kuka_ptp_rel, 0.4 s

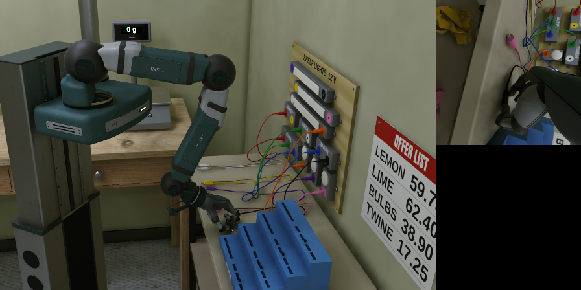R joints -32 89 117 -84 -62, 410 188 6, 72 -18 -67, 24 97 0, 10, tips 17 29 106, 18 65 108, 6 44 74. Torso joints 901. Base. Camera 879 -1002 854, -37 83 -41, 91 41 2

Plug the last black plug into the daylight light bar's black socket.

PTP_REL {A1 0.09, A2 -0.02, A3 0.01, A4 0.02, A5 -0.04}
GRIP(6.7)
SET_thumb({thumb_x 0.0, thumb_y 4.1, thumb_z 0.0})
SET_index({index_x 0.0, index_y -4.7, index_z 0.0})
